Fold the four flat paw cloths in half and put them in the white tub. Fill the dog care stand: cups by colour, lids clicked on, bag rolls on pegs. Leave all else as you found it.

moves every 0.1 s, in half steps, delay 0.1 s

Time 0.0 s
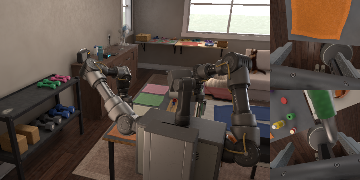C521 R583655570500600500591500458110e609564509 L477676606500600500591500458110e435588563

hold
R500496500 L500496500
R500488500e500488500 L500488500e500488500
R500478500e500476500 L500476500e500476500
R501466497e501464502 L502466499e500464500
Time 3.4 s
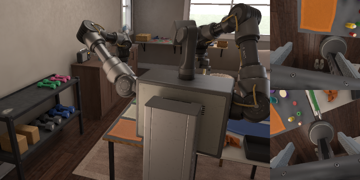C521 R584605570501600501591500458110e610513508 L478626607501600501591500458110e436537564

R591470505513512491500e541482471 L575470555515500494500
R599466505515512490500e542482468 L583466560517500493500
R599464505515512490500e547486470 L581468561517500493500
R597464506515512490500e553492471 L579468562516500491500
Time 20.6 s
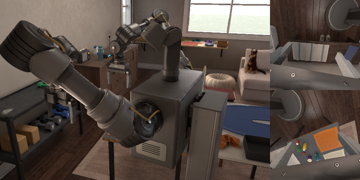C521 R472609559500600500410500544110e526525592 L424609461500600500590500456110e431524399

R503500501 L501500502 B500500525
B500500518
L502500504500502500500 B500500511
hold
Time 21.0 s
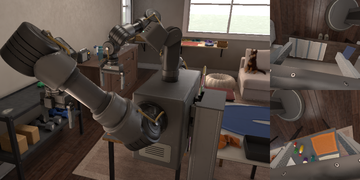C521 R465609554500600500407500537110e516525590 L424609452500600500593500463110e436524391

hold
R501500502
hold
L499500498
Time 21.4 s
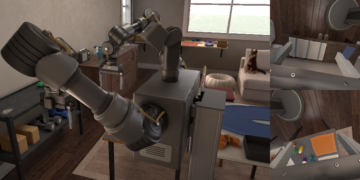C521 R465609553500600500407500537110e515525590 L425609451500600500593500463110e436524390

hold
hold
hold
hold
B504500500
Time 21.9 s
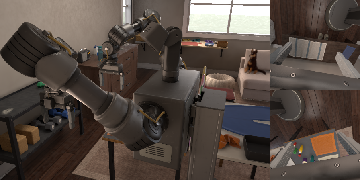C521 R465609553500600500407500537110e515525590 L424609451500600500593500463110e436524390

B511500500
B519500500
B527500500
B535500500
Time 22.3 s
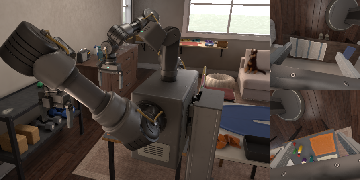C521 R462609554499600500407499537110e511525591 L422609452499600500593501463110e433524392

B542500500
B548500500
B554500500
B559500499
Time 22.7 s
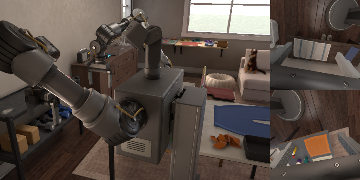C521 R445609561500600500407500537110e495525598 L405609459500600500593500463110e417524398

B563500499
B567500500
B571500500
B572500499
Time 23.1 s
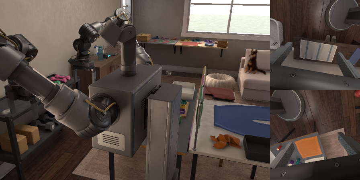C521 R421609571500600500407500537110e471525608 L380609469500600500593500463110e392524408

B573500499
B572500500
B571500500
B570500500
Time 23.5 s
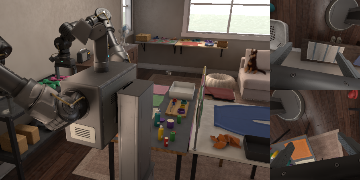C521 R392609583500600500407500537110e442525619 L351609480500600500593500463110e363524419

B567500500
B564500500
B560500499
B555500499
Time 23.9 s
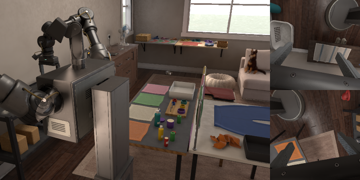C521 R365610593500600500407500537110e415525630 L324609491500600500593500463110e336524430

B548500500
B542500500
B535500500
B528500500
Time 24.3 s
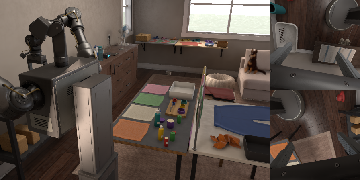C521 R345610601500600500407500537110e396525638 L304609499500600500593500463110e316524438

B521500500
B512500500
B505500499
B503500496
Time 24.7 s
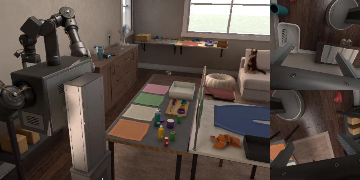C521 R336610605500600500407500537110e387525641 L295610503500600500593500463110e307524442

B507500490
B512500482
B518499475
B523499468
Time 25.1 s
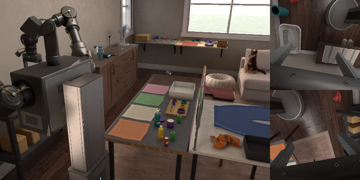C521 R337609607499600500408499540110e388525643 L294609506499600501592501460110e303524445

R497502506 L495502507 B527499463
B532499457
B536498450
R503500501 B540498444
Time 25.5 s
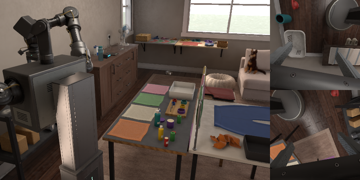C521 R337609620500600500413500549110e392525650 L282609525500600500587500450110e286524463

B543497439
B547497436
B551497430
B553496428
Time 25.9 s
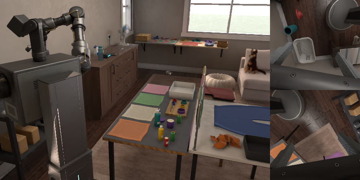C521 R341609641500600500423500564110e400525660 L270609557500600500576500435110e262524495

B555496422
L504498503 B558495420
B559495420
B561495417
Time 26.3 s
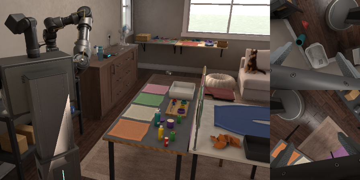C521 R351609665500600500440500580110e413525670 L262609599500600500560500420110e241524541

B560495418
B561495415
R504500500 B561495415
B561495416
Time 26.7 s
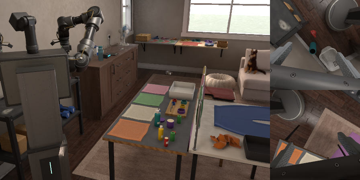C521 R368609689500600500462500593110e429525678 L266609648500600500538500407110e230524597

B560495417
B558495420
B557495422
B555495424
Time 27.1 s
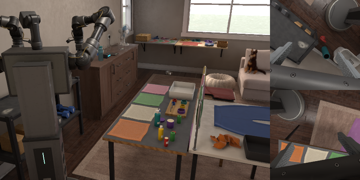C521 R390610708500600500486500599110e447525681 L281609693500600500513500401110e234524652

B552495429
B550496432
B547496438
B543496443
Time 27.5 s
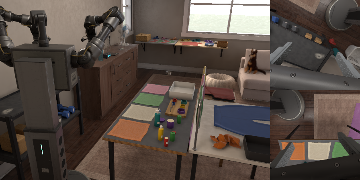C521 R413609718500600500509500600110e463525680 L304609728500600500491500400110e249524700

B539497449
B534497457
R498498496 B530498463
B526498469
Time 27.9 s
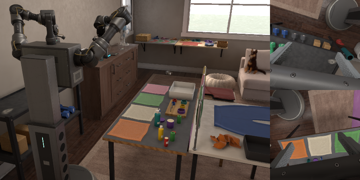C521 R433610723500600500526500597110e475525677 L326609752500600500474500403110e267524732

L496500497 B521499477
B516499483
R495498498 B512499487
B507499493
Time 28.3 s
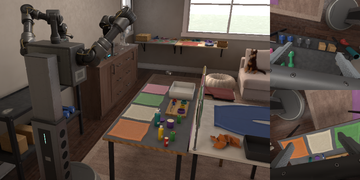C521 R443610725500600500534500594110e481525675 L339609763500600500466500406110e279524749

hold
hold
hold
hold
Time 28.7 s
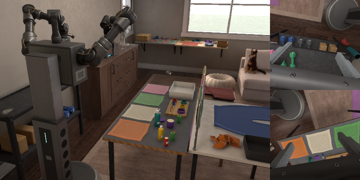C521 R444609726500600500535500594110e481525677 L341609764500600500465500406110e280525751

L500500500
hold
hold
hold
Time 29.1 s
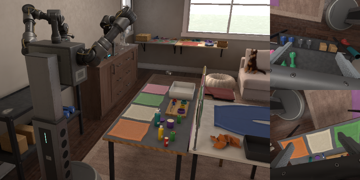C521 R444609725500600500535500594110e481525676 L341609764500600500465500406110e280525751

hold
B501500500
B505500500
B513500501
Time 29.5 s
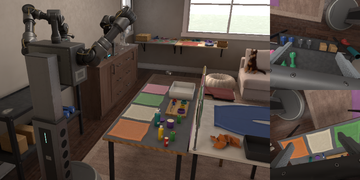C521 R444609725500600500535500594110e481525676 L341609764500600500464500407110e280525751

B521500503
B528500507
B535501508
B542501509
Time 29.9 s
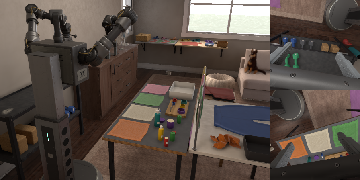C521 R448609731500600501537499593110e485525681 L346609771500600501463501407110e285524760

B548501508
B553501507
B558502506
B564502504
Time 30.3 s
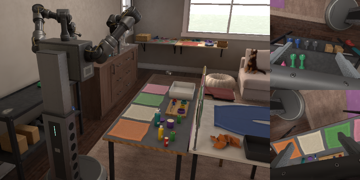C521 R454609750500600500536500593110e492525701 L351609789500600500464500407110e291525778

B568502503
B570502502
B572502500
B573501499
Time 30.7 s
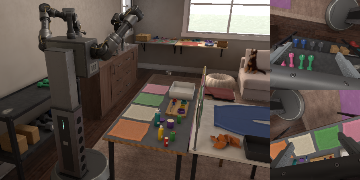C521 R462608777501600501535499594110e501526732 L358609815501600501465501406110e302526805

B572501498
B572501498
B572501501
B571501500
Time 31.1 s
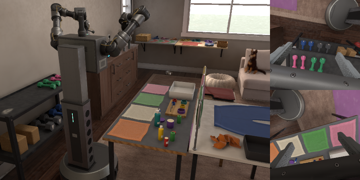C521 R475609805500600501535499594110e512526761 L372609844500600501465501406110e313526835

B568501498
B563501498
B559501497
B555500497
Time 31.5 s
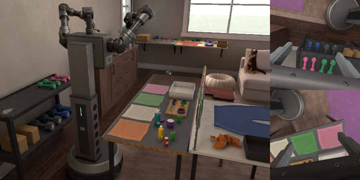C521 R484610836500600500534500594110e521526789 L381610874500600500465500406110e323526862

B551500496
B545500497
B537500499
B529500499
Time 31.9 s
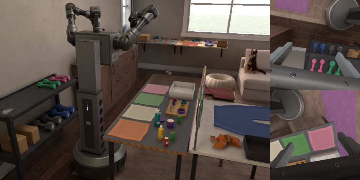C521 R493610858500600499535501594110e530525806 L390610896500600499465499406110e328525881

B521500500
B513500500
B507500501
B502500499
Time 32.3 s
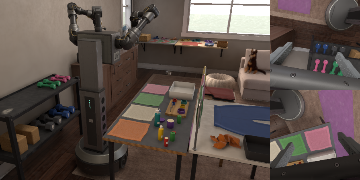C521 R496609863500600501535499594110e534525815 L392609902500600500465501406110e332525890

B500500494
B499500485
B499500476
B499500467
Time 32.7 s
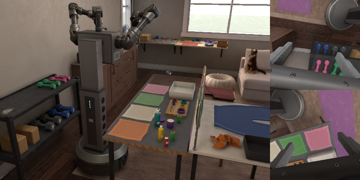C521 R497609863500600500537500593110e534525813 L395609903500600500463500407110e334525892

L506504503 B500500460
R503504501 B500500453
R501502497 L502502499 B500500447
B500500441
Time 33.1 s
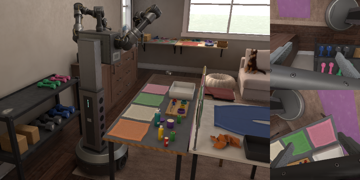C521 R506609852500600500547500588110e537525798 L409609904500600500452500412110e347525900

B500500435
B500500428
B500500425
R502504499 B500499423
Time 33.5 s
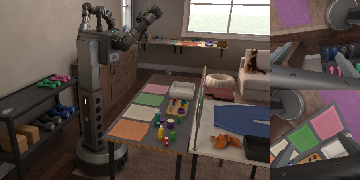C521 R516609831500600500563500577110e536525773 L431609901500600500436500423110e370525909

L502502499 B500499420
B500499416
B500500414
R501502497 B500500415
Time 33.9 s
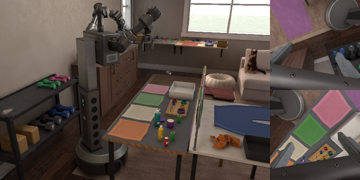C521 R524609805500600500580500560110e530525743 L458609893500600500420500440110e401525915

B500500416
B500500417
B500500418
B500500421
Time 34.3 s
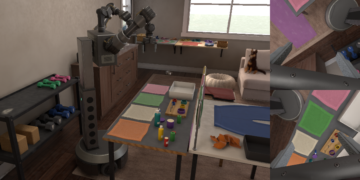C521 R525609774500600500592500538110e515525713 L484609876500600500408500462110e433525912

B500500423
L499502498 B500500428
B500500433
B500500438
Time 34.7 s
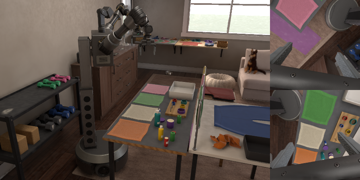C521 R520609748500600500599500517110e496525691 L502609857500600500401500484110e461525903

B500500445
R499502503 L499502503 B500500451
B500500457
B500500465
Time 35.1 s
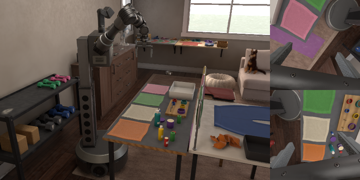C521 R512609730500600500600500500110e479525677 L513609840500600500400500501110e480525892

B500500472
B500500480
B500500488
R502502504 L497502504
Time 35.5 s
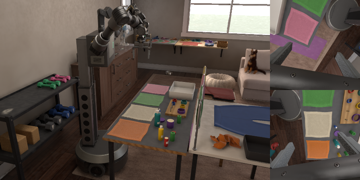C521 R506609720500600500600500490110e469525671 L517609830500600500400500510110e490525885

hold
hold
hold
hold
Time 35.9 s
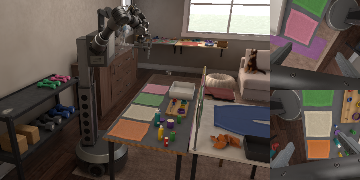C521 R506609720500600500600500490110e469525671 L517609830500600500401500510110e490525885

hold
R500506500 L500506500
R500516500e496510500 L500516500e496510500
R500528500e494522501 L500530500e495522498
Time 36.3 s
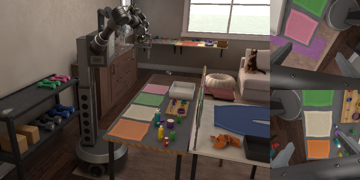C521 R507609720500600500600500490110e469526671 L517609830500600500401500510110e490525885

R500542500e494534501 L500542500e493534499
R500550500e498540501 L500548500e498540501
R498558501e502546499 L500556500e501546502
R500552500e497544499 L500552500e498544501
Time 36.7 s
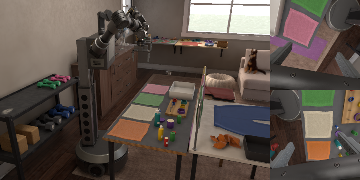C521 R507617720500600500600500490110e469533671 L517617830500600500401500510110e490532885

R500548500e496542500 L500550500e496542500
R500546500e496540500 L498546501e496540500
R498544501e494538501 L498544501e494538501
R500546500e496538500 L500546500e496538500
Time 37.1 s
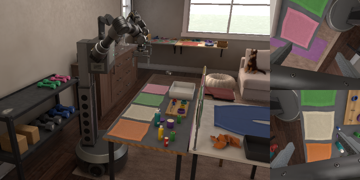C521 R507627720500600500600500490110e470543671 L517627830500600500401500510110e491542886

R500544500e494538501 L500544500e495538498
R500544500e494538501 L499544498e495538498
R500546500e496540500 L499546498e496540500
R498546501e496540500 L500546500e496540500
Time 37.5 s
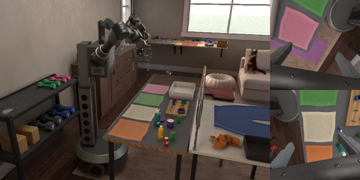C521 R507636720500600500600500490110e470551671 L517636830500600500401500510110e491551885

R500544500e494538501 L500544500e494538501
R500546500e494538501 L500546500e493538499
R500546500e496540500 L498546501e496540500
R500542500e494538501 L500542500e494538501
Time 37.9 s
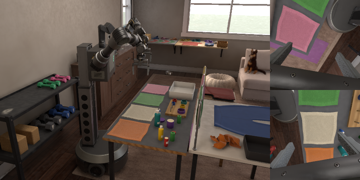C521 R507645720500600500600500490110e470561671 L517645830500600500401500510110e491560885

R500534500e488534502 L500534500e488534500
R498520501e489518504 L500520500e488518500
hold
hold
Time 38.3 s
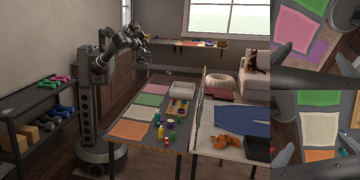C521 R507652720500600500600500490110e469568671 L517651830500600500401500510110e490568885

hold
hold
hold
R507518512500502500494 L507520483500502500494
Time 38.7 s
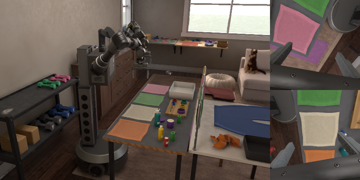C521 R506652720500600500600500490110e469568671 L517651830500600500401500510110e490568885

R514536529500506500484 L517536464500506500484
R524556544500510500500 L528554443500510500500
R531566553500512500484 L536566432500512500491
R532570558500512500500 L535572426500512500500
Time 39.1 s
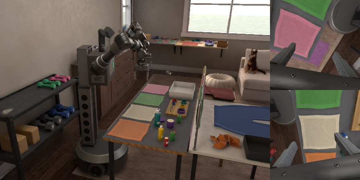C521 R509657726500600500599500486094e475570675 L520657824500600500401500514094e496570879

R530570559500512500490 L535572426500512500490
R530568559502512499500e555532554 L533570427500512500500e543532420
R530570559502512499490e551534556 L533570427499512498490
R529568557502512499500e548536558 L535568426499512498500
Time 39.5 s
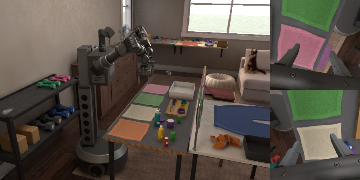C521 R515671738500600500597500478075e489578687 L527671808499600501403499522075e508578862

R528568555500510500496 L534568429500510500495
R524556548500508500500 L527556442500508500500
R516540534500506500500 L520542457499506498500
R508522519502504499500 L510522476499504498500
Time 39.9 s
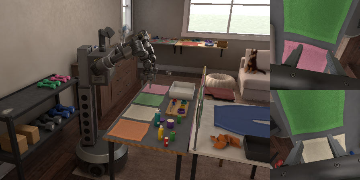C521 R521684749499600500596501471060e499587698 L534684795499600501404499529060e515587846

hold
hold
L500502500
hold
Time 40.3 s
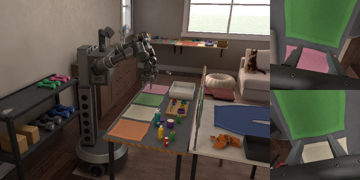C521 R522687751500600500595500469060e501589700 L535687791500600501405500531060e516590843

hold
hold
L498504501
R500504500
R500504500
